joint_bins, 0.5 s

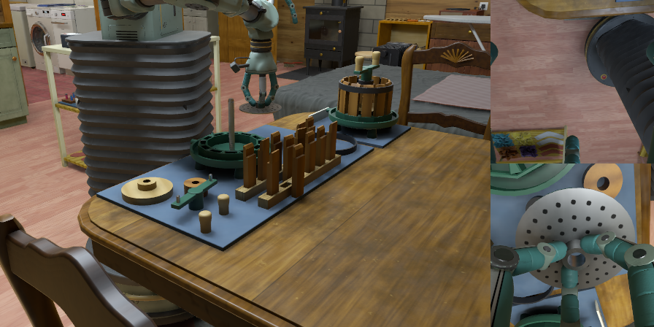R joints 99 39 -112 116 -114 83 125, 434 -169 846, -1 3 -100, -29 96 4, 19, tips 0 -14 143, 18 7 145, -18 7 145. L joints 119 44 -99 116 -103 111 -55, 413 197 1044, 0 0 -100, 0 -100 0, 142, tips 0 82 147, 71 -41 147, -71 -41 147. Torso joints 311. Base. Camera 664 -1477 1186, -19 91 -37, 98 20 -1

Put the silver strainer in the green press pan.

175 179 115 135 147 157 64 8 128 128 128 128 128 128 128 129 128 128 128 128 128 128 128 127 255 128 128 128 128 128 128 128 128 128 127 128 128 128
